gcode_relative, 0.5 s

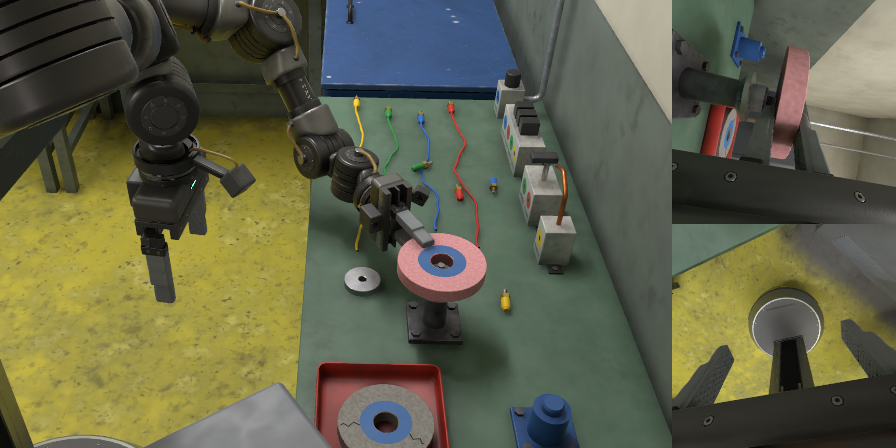R 381 -71 253, 0 0 -100, 0 -100 0, 110. L 657 154 119, 60 -80 0, 0 0 100, 20. Camera 657 -711 842, -12 77 -62, 99 16 1

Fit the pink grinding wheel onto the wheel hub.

T2 G91 G1 X0.5 Y0.2 Z-12.4 A0.0 B0.0 C0.0 S0.3
